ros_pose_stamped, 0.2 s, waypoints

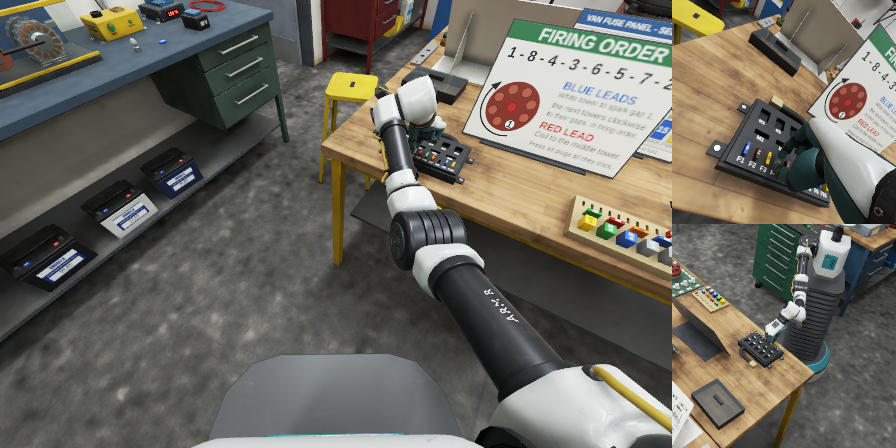R 718 -240 55, 3 -2 -100, 76 -65 3, 1, tips 17 36 123, 16 59 125, 7 45 63, -10 43 56, -22 41 51. Base. Camera 103 -3 530, 59 -1 -81, -1 -100 0
pose: {position: {x: 0.7183, y: -0.2397, z: 0.0545}, orientation: {x: 0.908, y: 0.418, z: 0.008, w: 0.015}}
gripper: {position: 0.0011}
thumb: {thumb_x: 0.0165, thumb_y: 0.0356, thumb_z: 0.1235}
index: {index_x: 0.0163, index_y: 0.0587, index_z: 0.1252}
middle: {middle_x: 0.0070, middle_y: 0.0448, middle_z: 0.0627}
ring: {ring_x: -0.0104, ring_y: 0.0432, ring_z: 0.0559}
little: {little_x: -0.0219, little_y: 0.0413, little_z: 0.0510}
base: {forward: 0.0000, left: 0.0000, turn_left: 0.000}

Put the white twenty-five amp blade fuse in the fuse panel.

pose: {position: {x: 0.7182, y: -0.2396, z: 0.0538}, orientation: {x: 0.908, y: 0.418, z: 0.008, w: 0.015}}
gripper: {position: 0.0057}
thumb: {thumb_x: 0.0165, thumb_y: 0.0316, thumb_z: 0.1235}
index: {index_x: 0.0152, index_y: 0.0627, index_z: 0.1252}
middle: {middle_x: 0.0069, middle_y: 0.0450, middle_z: 0.0634}
ring: {ring_x: -0.0108, ring_y: 0.0428, ring_z: 0.0553}
little: {little_x: -0.0214, little_y: 0.0413, little_z: 0.0509}
